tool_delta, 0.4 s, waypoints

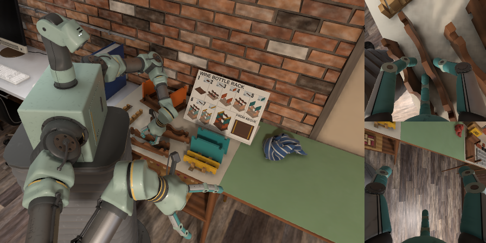R 69 623 406, 60 75 29, 60 -18 -78, 142, tips 0 -82 147, 71 41 147, -71 41 147. L -111 983 1024, -41 89 21, 46 0 89, 39, tips 0 28 146, 24 -14 147, -23 -14 147. Base. Camera 1020, 4 64 76, 100 -6 0

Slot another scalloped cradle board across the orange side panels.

R500500500500500500500 L500500500500500500472t500486501i486509500m514508500 B500500500
